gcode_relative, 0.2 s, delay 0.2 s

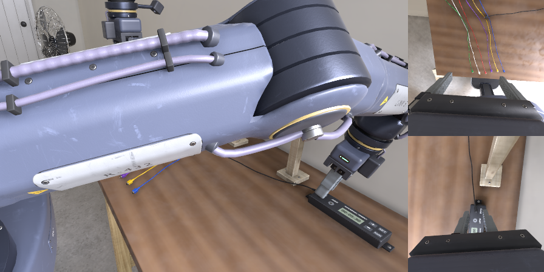R 665 -214 869, -6 29 -96, 98 18 -1, 31. L 396 194 1052, 0 0 -100, 0 -100 0, 110. Camera 213 -450 1190, 48 76 -43, 85 -52 2

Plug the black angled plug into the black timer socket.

T1 G91 G1 X-33.7 Y9.8 Z29.4 A0.0 B0.0 C0.0 S69.4
T2 G91 G1 X-0.3 Y-0.2 Z0.2
